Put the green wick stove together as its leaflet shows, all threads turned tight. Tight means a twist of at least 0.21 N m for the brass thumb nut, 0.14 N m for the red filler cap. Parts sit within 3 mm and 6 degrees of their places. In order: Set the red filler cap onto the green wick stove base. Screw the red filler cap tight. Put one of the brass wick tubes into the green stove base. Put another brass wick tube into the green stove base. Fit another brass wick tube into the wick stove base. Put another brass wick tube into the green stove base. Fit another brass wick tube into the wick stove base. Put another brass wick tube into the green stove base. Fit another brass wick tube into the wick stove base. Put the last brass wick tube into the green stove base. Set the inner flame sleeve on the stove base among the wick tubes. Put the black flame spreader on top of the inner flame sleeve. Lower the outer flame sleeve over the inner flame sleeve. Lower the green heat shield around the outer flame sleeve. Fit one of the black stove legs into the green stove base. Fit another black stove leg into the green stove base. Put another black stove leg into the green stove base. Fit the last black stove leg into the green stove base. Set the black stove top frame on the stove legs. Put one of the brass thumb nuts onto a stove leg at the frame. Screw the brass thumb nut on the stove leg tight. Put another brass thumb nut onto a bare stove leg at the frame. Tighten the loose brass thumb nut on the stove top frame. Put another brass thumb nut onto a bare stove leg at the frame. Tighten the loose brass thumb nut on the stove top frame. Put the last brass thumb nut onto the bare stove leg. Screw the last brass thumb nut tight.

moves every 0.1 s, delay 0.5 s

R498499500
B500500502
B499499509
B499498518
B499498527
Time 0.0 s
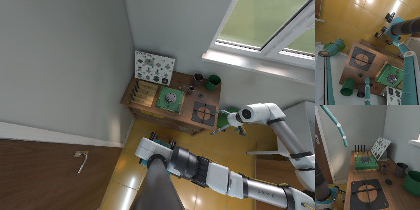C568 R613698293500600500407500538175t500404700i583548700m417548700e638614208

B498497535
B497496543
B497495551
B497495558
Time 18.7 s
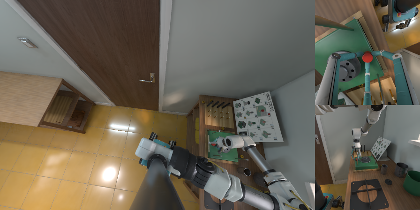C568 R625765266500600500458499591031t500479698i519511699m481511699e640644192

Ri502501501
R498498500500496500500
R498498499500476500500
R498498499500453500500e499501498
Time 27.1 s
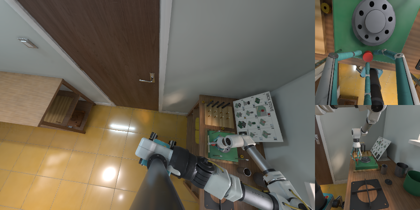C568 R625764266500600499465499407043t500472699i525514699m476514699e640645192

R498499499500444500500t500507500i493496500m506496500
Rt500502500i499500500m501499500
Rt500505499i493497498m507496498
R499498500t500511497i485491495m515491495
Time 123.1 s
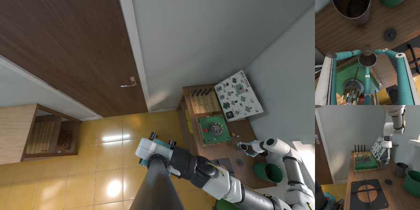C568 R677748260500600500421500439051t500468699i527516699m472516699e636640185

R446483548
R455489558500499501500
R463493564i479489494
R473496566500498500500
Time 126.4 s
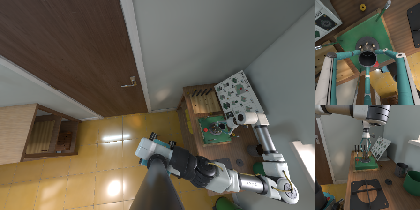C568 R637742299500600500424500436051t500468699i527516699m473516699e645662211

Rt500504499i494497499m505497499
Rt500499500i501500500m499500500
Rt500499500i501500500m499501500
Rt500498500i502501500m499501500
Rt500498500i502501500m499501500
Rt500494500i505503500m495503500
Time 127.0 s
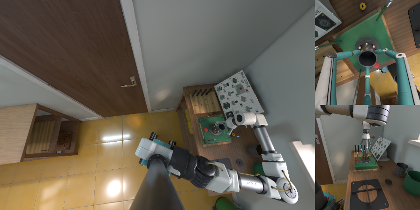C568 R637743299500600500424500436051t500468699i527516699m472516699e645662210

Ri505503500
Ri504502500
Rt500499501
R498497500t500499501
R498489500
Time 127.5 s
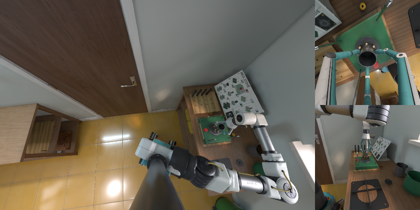C568 R637744299500600500424500436057t500465699i530518699m469518699e645662210

R499477499t500503500i498498500m502499500
R502462494t500509500i493496500m507496500
R507453486t500512500i490494500m510494500
R517457471500499500500t500512500i490494500m510494500
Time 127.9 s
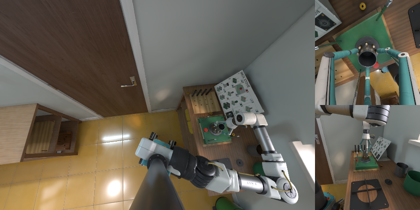C568 R637744299500600500423500436067t500460700i535520699m465520699e645662210

R525468457t500511500i490494500m510494500
R532482446t500505500i496498500m504498500
R535492441500499500500t500503500i496498500m504498500e479458448
R536499439t500504499i496498499m504498499
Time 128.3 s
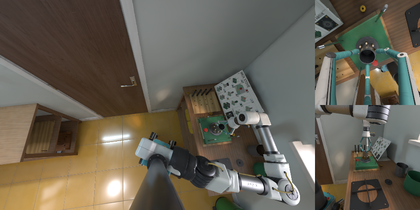C568 R638736298500600500423500436056t500466700i530517699m470518699e645661210

R536503439500499500500t500509497i490494497m510494497
R536507439t500502500i499499500m501499500
R536509439t500496501
R536513440499499499500
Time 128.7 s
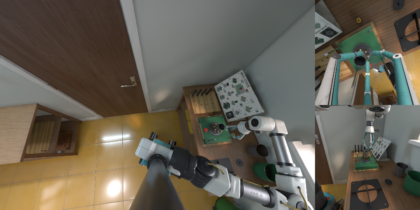C568 R648727283499600500424500435032t500478700i520512699m480512699e641647194

R536517441i502501501m498501501
R535522442500499499500
R534527444500499500500e489497486
R531534447
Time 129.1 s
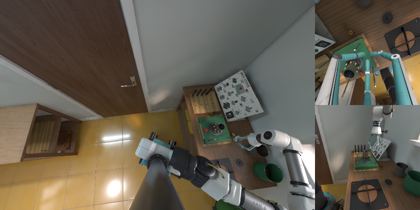C568 R658728266499600500425500434021t500483699i515508698m485509698e635638184

R529541452500499500500
R524549458500499499500
R520555466
R514559474
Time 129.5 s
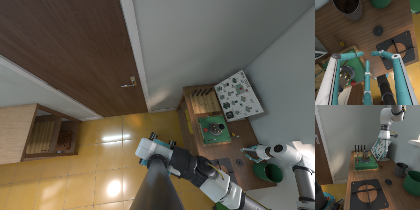C568 R671735248499600500425499433028t500479699i517510700m482510700e629631176

R510558482
R505550490
R502537495
R500521498
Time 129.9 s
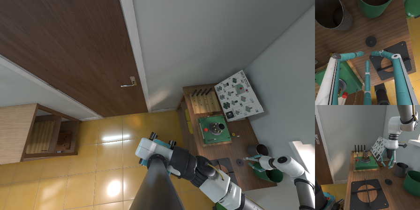C568 R681750232499600500426499432028t500479699i518510700m482510700e628632174

hold
hold
R498500500
R498499500500499500500
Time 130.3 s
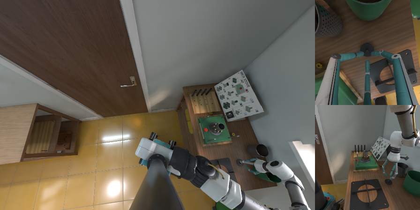C568 R684768227499600500426499432028t500479699i518510700m482510700e632638179

hold
hold
hold
R499506502
R499514503
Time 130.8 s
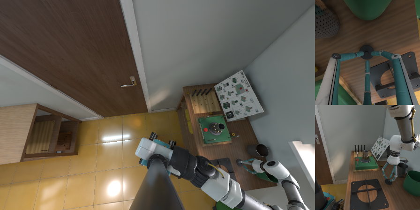C568 R684770227500600500426500432028t500479699i518510700m482510700e633639180

R499519503
R499519502
R499513500
hold
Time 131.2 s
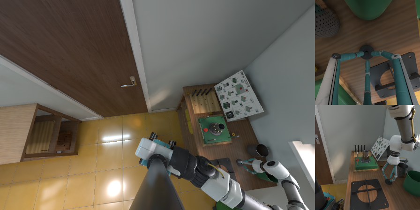C568 R684770227500600500427500432028t500479699i518510700m482510700e633639180

hold
Rt500502500i497499500m503499500
Rt500508500i493496500m507496500
Rt500511500i491495500m509494500
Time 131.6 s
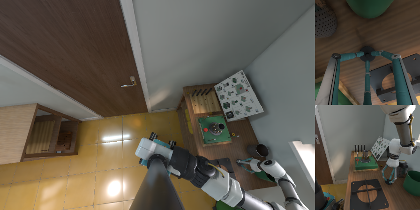C568 R684776228499600500427500432028t500479699i518510700m482510700e634642182

Rt500503499i495497498m505497498
Rt500506497i490494496m510494496
Rt500510496i487492494m513493494
R499497500m512494496
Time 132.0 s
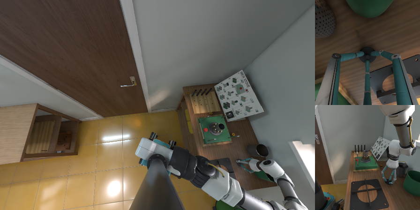C568 R684777228500600500427500432025t500481699i516509699m484510700e635643183

R499488500
R498476501m511493496e495496492
R497459502
R495445505
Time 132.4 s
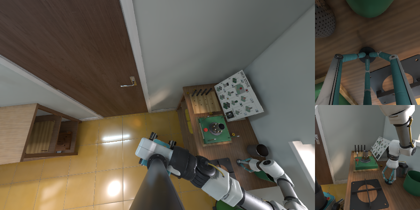C568 R684778228500600500427500432011t500487698i510506699m490506699e635643183

R492435510
R489432515
R484433522e488484488
R481436528e490488490
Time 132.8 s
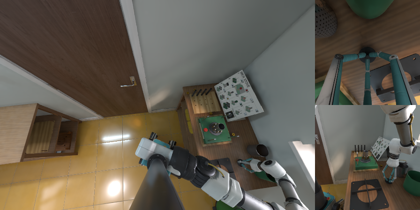C568 R684774228500600500427500432011t500488698i510506699m490506699e634642182

R476441536
R473446541
R468454547
R466460551500499500500
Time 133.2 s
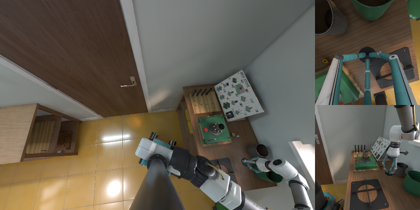C568 R682754231500600500427500432011t500488698i510506699m490506699e629635176

R463467555
R462473557
R461478558
R461483559500499501500
